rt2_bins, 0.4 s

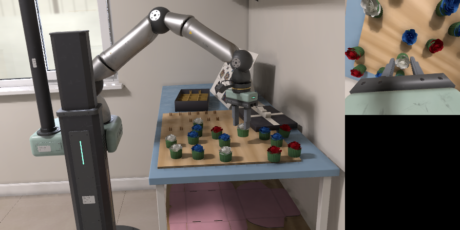R -163 -576 85, 0 -1 -100, 83 56 0, 43. Camera -1297 -344 475, 96 1 -29, -1 -100 -6

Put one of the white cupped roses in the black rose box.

0 193 134 158 129 128 130 160
